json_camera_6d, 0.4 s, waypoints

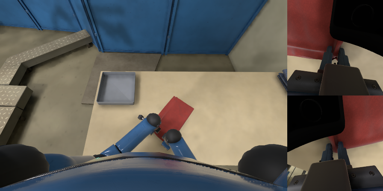R 153 301 833, 5 45 89, 67 -67 31, 17. L 63 226 875, 6 44 90, -67 68 -29, 18. Base. Head 0 60. Camera 1685, 0 -50 -87
{"right": {"position": [0.153, 0.301, 0.833], "rotation": [-0.739, -0.584, 0.336, 0.672, -0.674, 0.308], "gripper": 0.017}, "left": {"position": [0.063, 0.226, 0.875], "rotation": [0.738, 0.586, -0.334, -0.672, 0.680, -0.292], "gripper": 0.018}, "base": [0.000, 0.000, 0.000], "head": [0.000, 1.049]}

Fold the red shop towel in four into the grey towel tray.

{"right": {"position": [0.155, 0.301, 0.838], "rotation": [-0.738, -0.582, 0.341, 0.672, -0.678, 0.296], "gripper": 0.013}, "left": {"position": [0.063, 0.228, 0.879], "rotation": [0.737, 0.586, -0.337, -0.674, 0.676, -0.297], "gripper": 0.014}, "base": [0.000, 0.000, 0.000], "head": [-0.002, 1.049]}
